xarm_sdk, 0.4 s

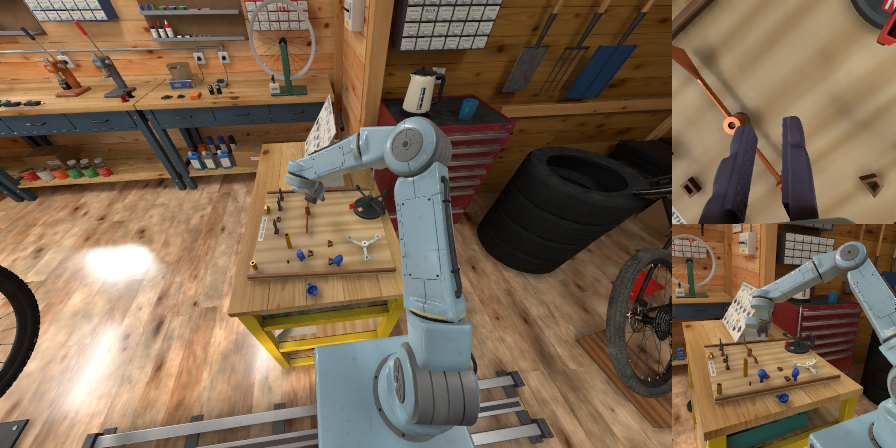R 636 159 124, 43 -26 -86, -51 -86 1, 20. Base. Camera 18 175 661, 67 -8 -74, -11 -99 0
arm.set_servo_cartesian([635.6, 158.5, 123.7, 179.4, -30.5, -30.0])
arm.set_gripper_position(237)
base.move(0.0, 0.0, 0.0)

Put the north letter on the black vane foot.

arm.set_servo_cartesian([669.0, 249.0, 112.3, 179.9, -31.2, -11.1])
